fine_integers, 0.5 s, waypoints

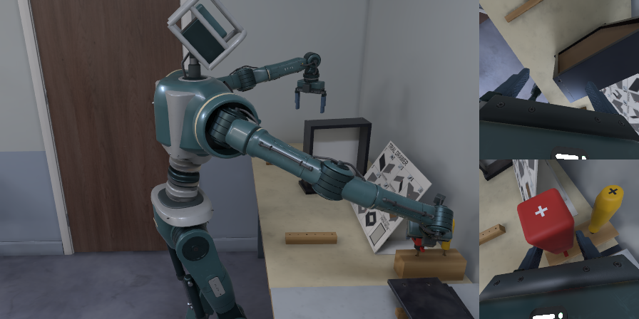R 578 -453 141, 43 59 -68, 80 -59 -1, 64. L 634 296 356, 1 0 -100, 51 -86 0, 110. Base. Camera -351 -1263 829, 36 86 -36, 92 -39 -1
57757,-45253,14103,-23133,-11583,-9909,6369,63448,29561,35645,30273,8341,196,10977,0,0,0

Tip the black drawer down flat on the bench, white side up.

54491,-49745,22481,-23135,-11585,-9912,6369,63429,29582,35653,30273,8340,198,10977,4,13,-1
